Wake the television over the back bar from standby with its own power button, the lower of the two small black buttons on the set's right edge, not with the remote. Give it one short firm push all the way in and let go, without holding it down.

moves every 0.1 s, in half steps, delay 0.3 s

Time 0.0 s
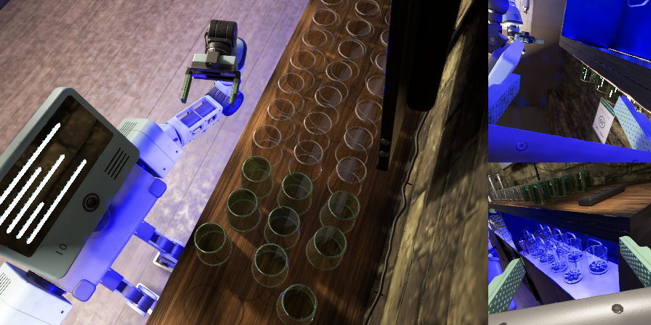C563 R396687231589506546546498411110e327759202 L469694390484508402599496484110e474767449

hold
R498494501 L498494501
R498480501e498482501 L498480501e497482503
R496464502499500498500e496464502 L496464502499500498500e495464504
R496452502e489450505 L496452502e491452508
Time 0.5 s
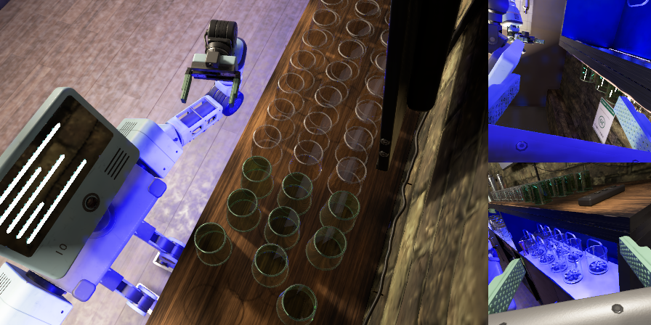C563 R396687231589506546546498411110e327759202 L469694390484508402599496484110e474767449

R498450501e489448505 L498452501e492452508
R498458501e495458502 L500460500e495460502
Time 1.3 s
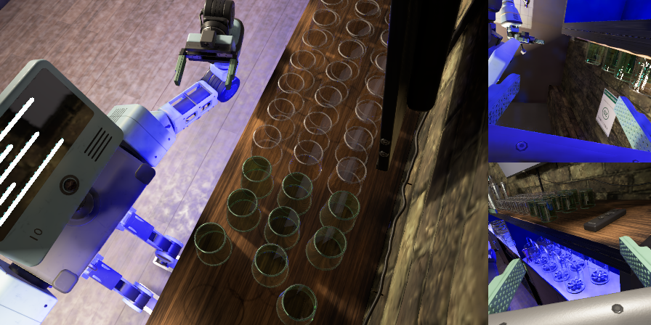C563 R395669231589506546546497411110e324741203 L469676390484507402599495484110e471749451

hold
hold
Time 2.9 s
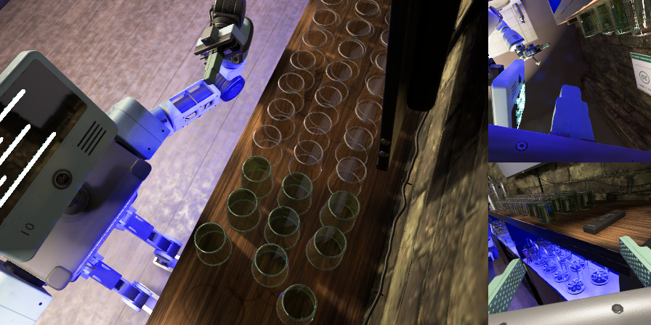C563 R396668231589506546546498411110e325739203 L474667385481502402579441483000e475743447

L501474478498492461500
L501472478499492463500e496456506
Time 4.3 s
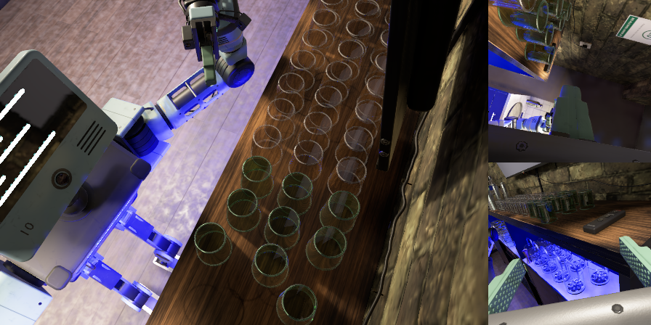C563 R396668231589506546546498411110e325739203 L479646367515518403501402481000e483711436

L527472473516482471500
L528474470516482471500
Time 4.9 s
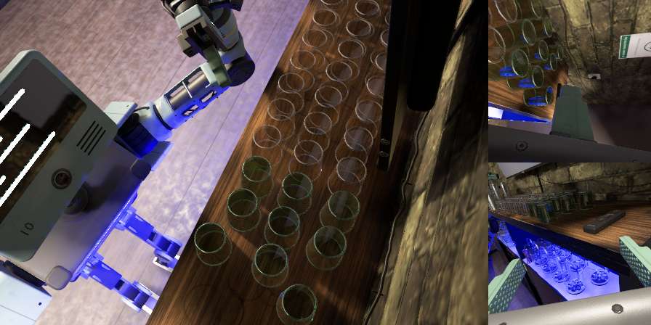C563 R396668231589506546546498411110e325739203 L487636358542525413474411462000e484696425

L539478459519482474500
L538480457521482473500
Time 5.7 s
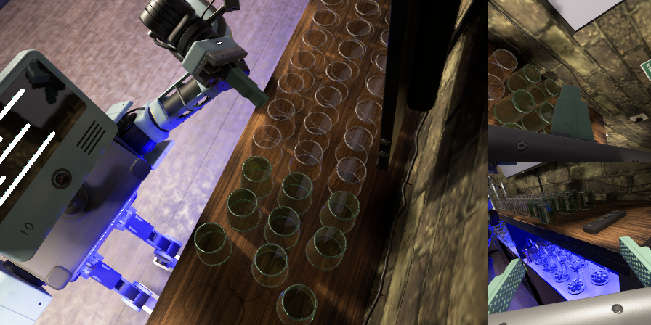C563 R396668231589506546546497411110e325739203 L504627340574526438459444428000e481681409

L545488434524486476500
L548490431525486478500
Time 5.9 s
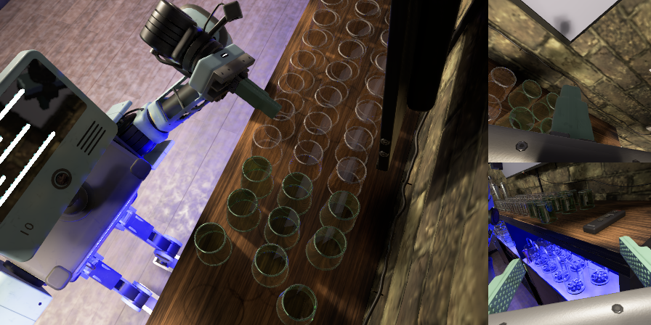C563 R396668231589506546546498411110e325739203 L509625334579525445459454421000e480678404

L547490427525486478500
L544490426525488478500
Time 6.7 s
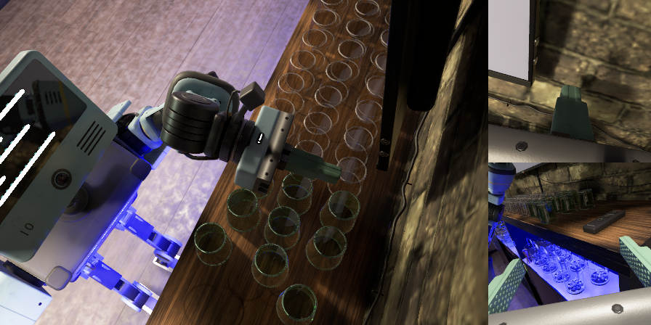C563 R396669231589506546546498411110e325739203 L528621305594514468468499405000e472670376

hold
L502500499
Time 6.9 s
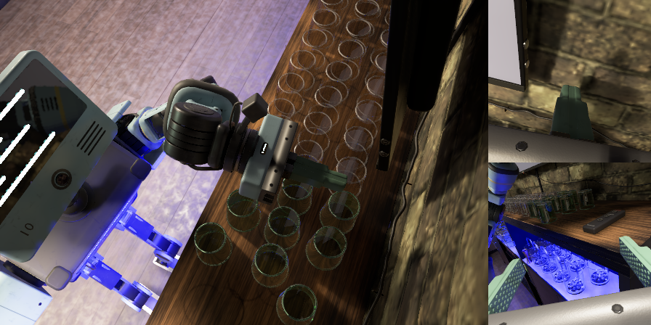C563 R396669231589506546546498411110e325739203 L529621303594512469469501405000e471669373

L517498499
L537496504
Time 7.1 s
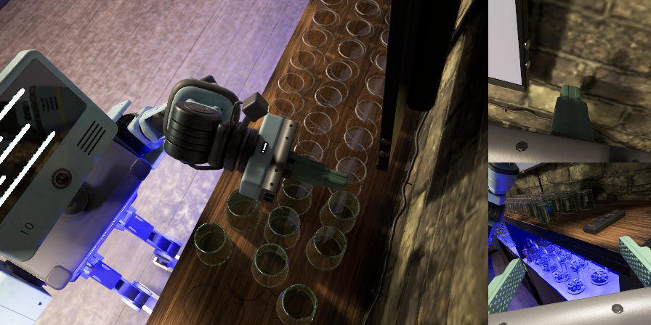C563 R396668231589506546546497411110e325739203 L529621303594512470469501405000e471669373

R500500500 L551496511
L554496518
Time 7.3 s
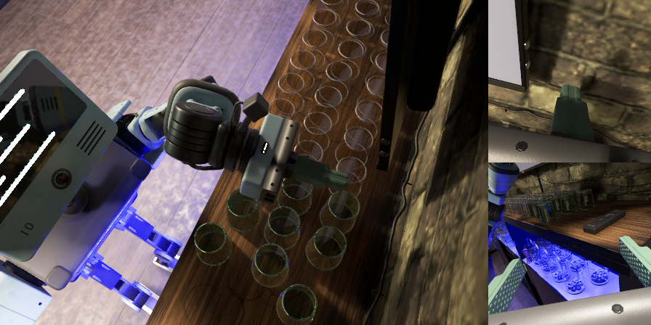C563 R396668231589506546546498411110e325739203 L530621303594512469469501405000e471669373

L544498526
L531498530
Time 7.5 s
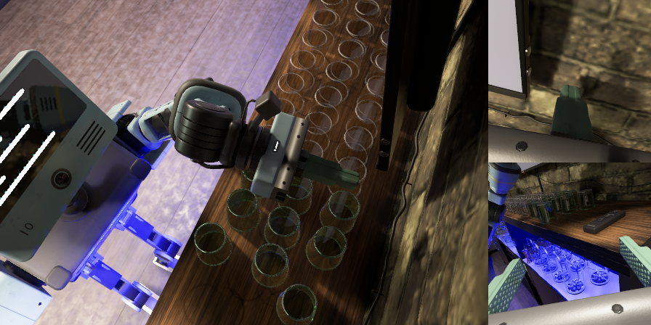C563 R396668231589506546546498411110e325739203 L534620304594513469469502405000e470670372

L522498534
L514500531
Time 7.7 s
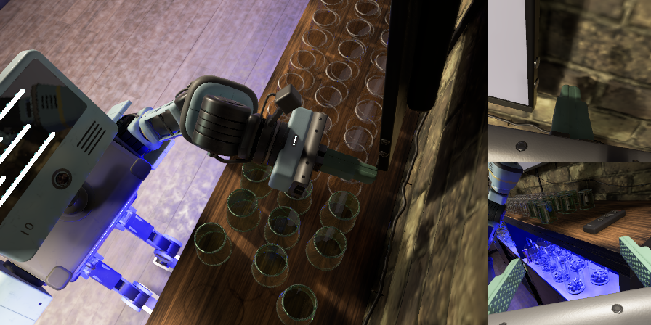C563 R396668231589506546546498411110e325739203 L540620306594513469469501405000e471670371

L509500520
hold
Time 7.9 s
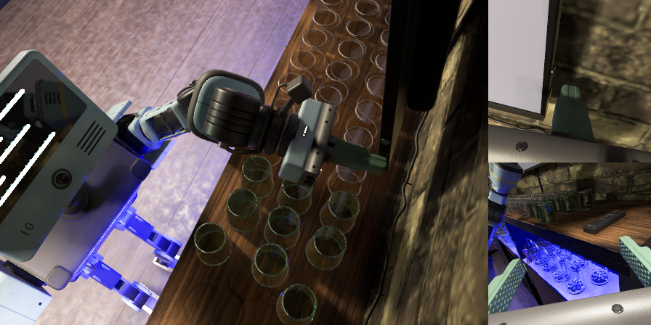C563 R396668231589506546546498411110e325739203 L543620309594513469469501405000e472671373

L500500500
L493500488
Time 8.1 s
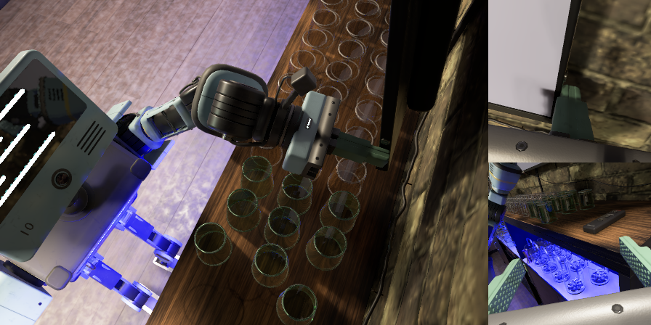C563 R396669231589506546546498411110e325739203 L544620311594512469468502405000e473671375

L479500481
L466500478500498500500
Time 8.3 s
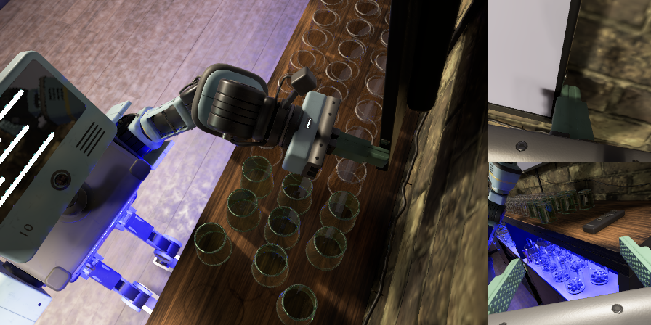C563 R396669230589506546546498411110e325739203 L544620311594512469468502405000e473671376

L476500486
L491500495
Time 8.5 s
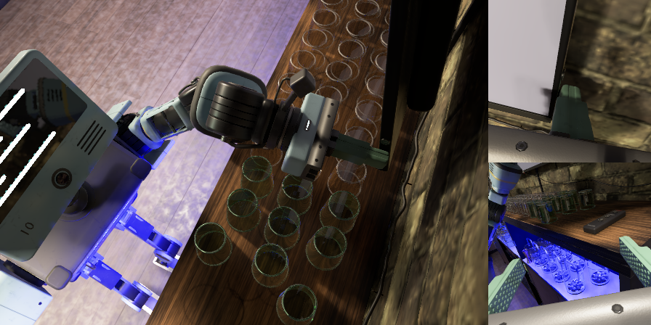C563 R396668231589506546546497411110e325739203 L543620310594513469469501405000e472671374

hold
hold
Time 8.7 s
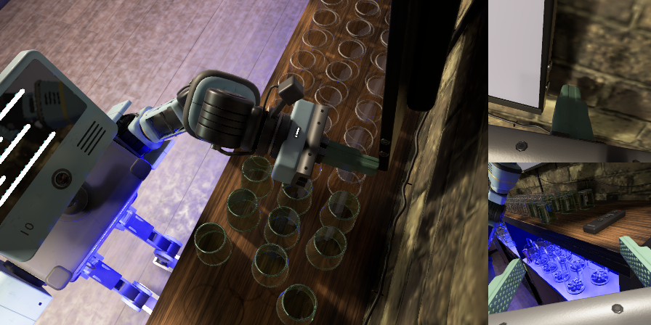C563 R396668231589506546546498411110e325739203 L539620308595512470469501405000e472670373

L479498507498502501500
L457498512497506499500
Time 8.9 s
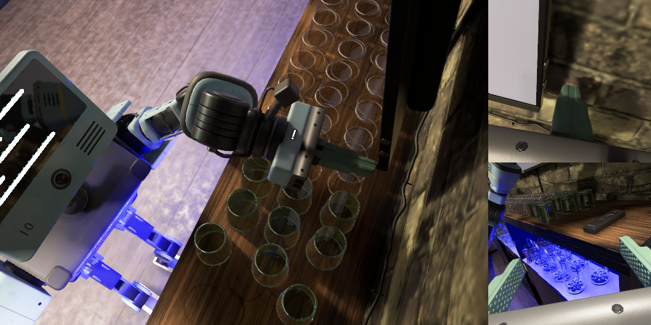C563 R396668231589506546546497411110e325739203 L539620308595512470470501405000e471670373

L443496519497508499500
L439498520496508500540
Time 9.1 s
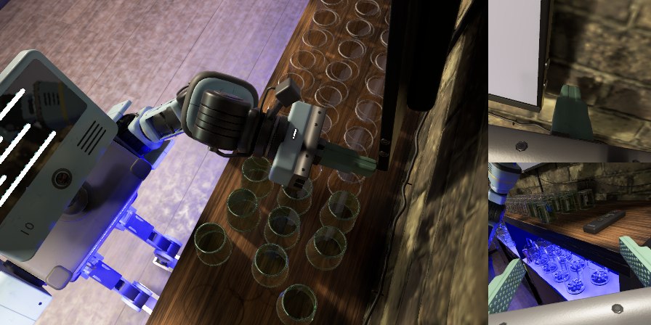C563 R396668231589506546546498411110e325739203 L539620308595513470470501405000e471670373

L435500520494510501540e512506538
L434502518494512501540
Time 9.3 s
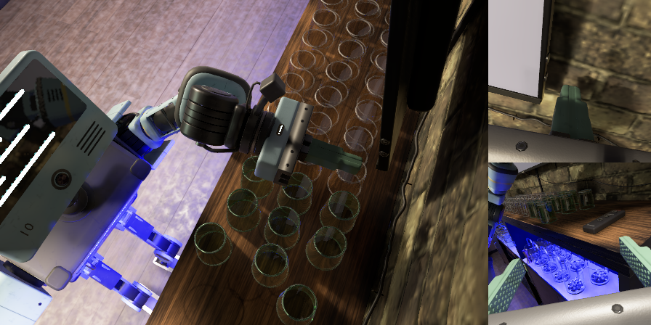C563 R396668231589506546546498411110e325739203 L533620309594512467467500406000e472670377

L436502519496514500540
L437502521494514501540e513512529
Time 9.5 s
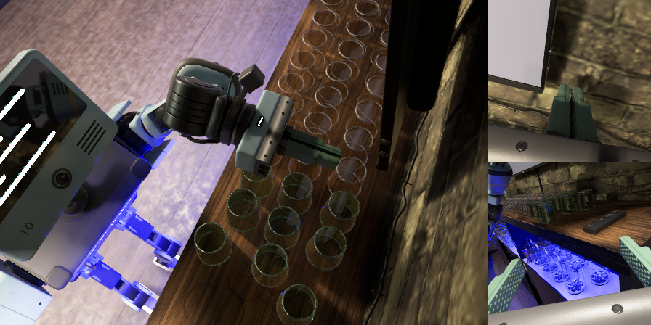C563 R396668231589506546546497411110e325739203 L526619312593511464464498407011e473670382

L436504524494514501540e518518521
L439508520494514501540e514516522
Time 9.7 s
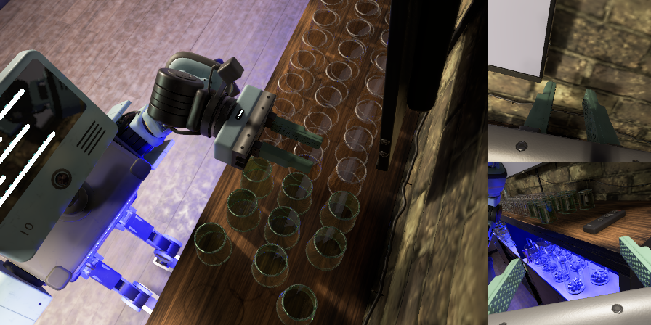C563 R396668231589506546546498411110e325739203 L518620313591510459459496409039e475671386

L441508519493516499535
L442508521491516500500
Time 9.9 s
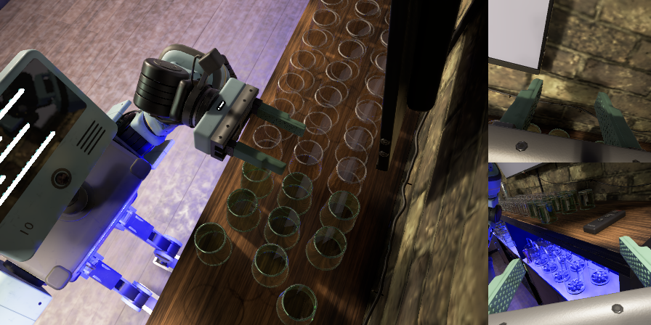C563 R396668231589506546546497411110e325739203 L511620316588509454454494411068e476672390

L444510522491516500500
L447510519494514501500
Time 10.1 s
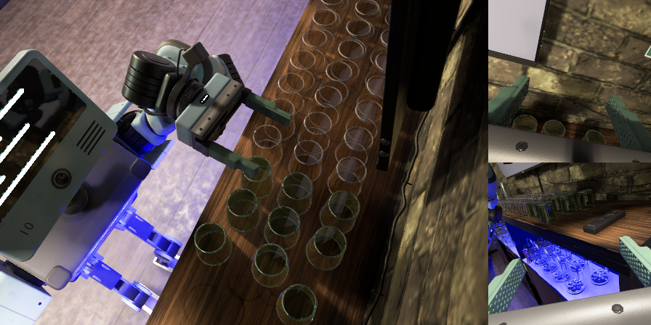C563 R396669231589506546546498411110e325739203 L504621318586507449449492414097e478674392

L453510518496514500500
L455510517494514501500
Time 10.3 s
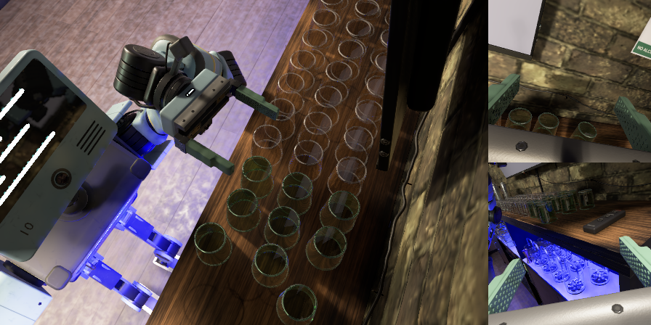C563 R396668231589506546546498411110e325739203 L498622321582505443444489418110e479675396

L463510516494512501500
L466508513496510500500
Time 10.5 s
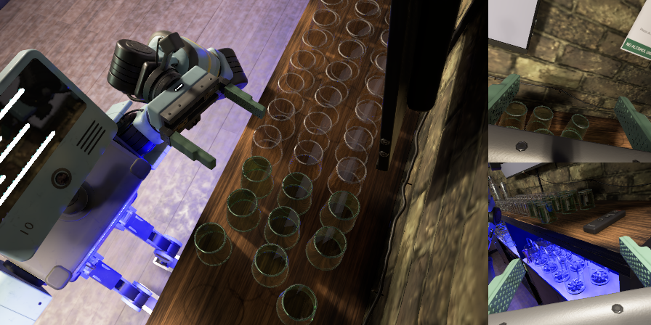C563 R396668231589506546546498411110e325739203 L492623323579503439440487421110e480677398

L474508509497508499500
L481506506497506499500
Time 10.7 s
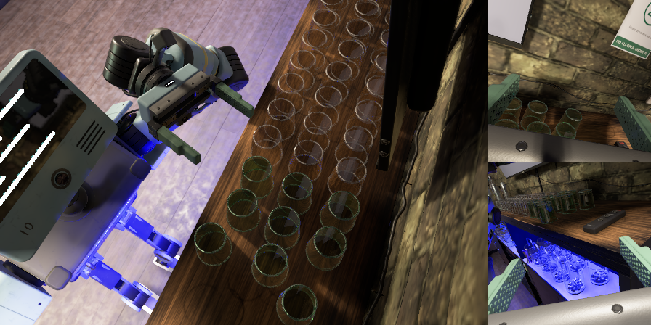C563 R396668231589506546546498411110e325739203 L487624325576502435436485425110e480678401

L491504504
hold
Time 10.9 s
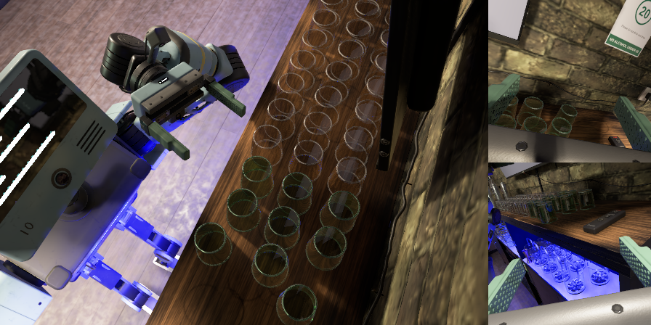C563 R396668231589506546546497411110e325739203 L484625326573500432433484427110e481679403

hold
hold
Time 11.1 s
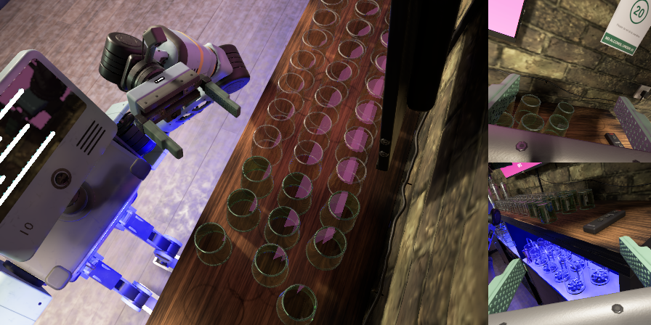C563 R396668231589506546546498411110e325739203 L482625327572499431432484429110e481679404

hold
hold
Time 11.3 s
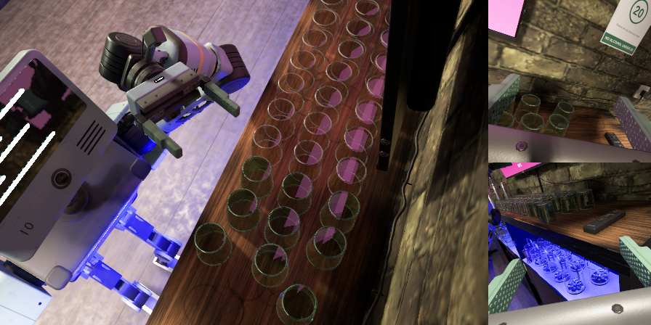C563 R396668231589506546546498411110e325739203 L482626327572499431432484429110e481680404

hold
hold
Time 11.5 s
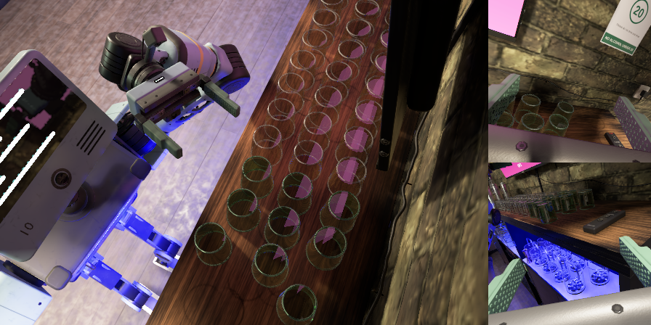C563 R396668231589506546546498411110e325739203 L482625327572499431432484429110e481680404

hold
hold
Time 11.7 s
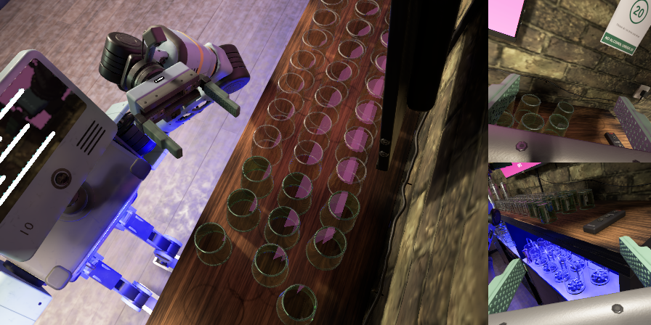C563 R396668231589506546546498411110e325739203 L482625327572499431432484429110e481680404

hold
hold
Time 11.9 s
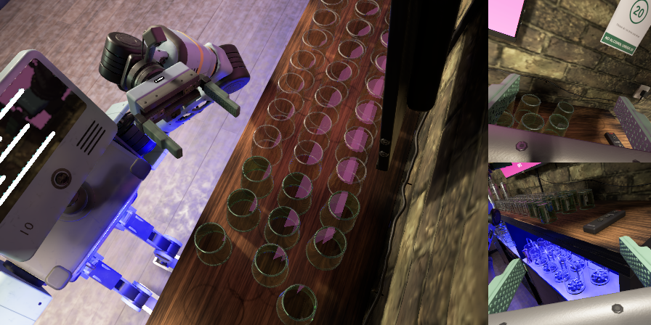C563 R396668231589506546546498411110e325739203 L482625327572499431432484429110e481680404

done
